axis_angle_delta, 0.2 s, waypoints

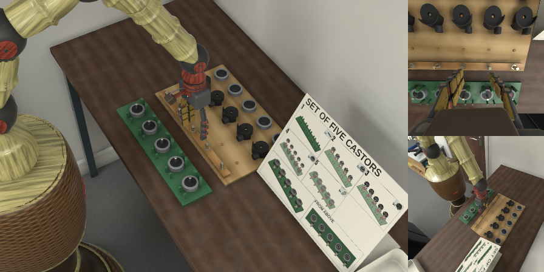R 560 103 92, 0 -1 -100, 37 -93 1, 67. Base. Camera 314 -1070 1491, 14 62 -77, 97 -23 -1

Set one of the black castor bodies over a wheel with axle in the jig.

position: 3.3 9.9 -0.2; rotation: 0.15 0.02 0.99 2.2
base: 0.1 0.0 0.0
